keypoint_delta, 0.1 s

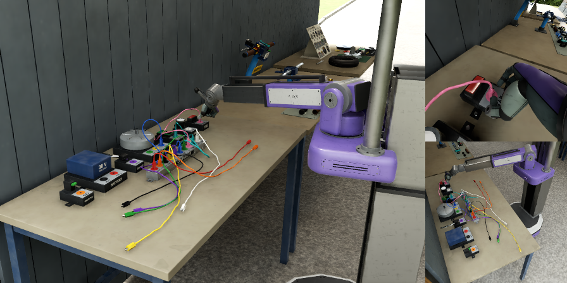R -49 748 2233, -48 87 13, 37 6 93, 11, tips 18 26 104, 17 69 105, 7 35 85, -8 31 76, -18 31 68. Base. Camera 805, 0 37 93, 100 -1 0

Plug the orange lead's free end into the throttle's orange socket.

R504458499528514492525514483t500500500i500500500m500501502r500501502l500501502
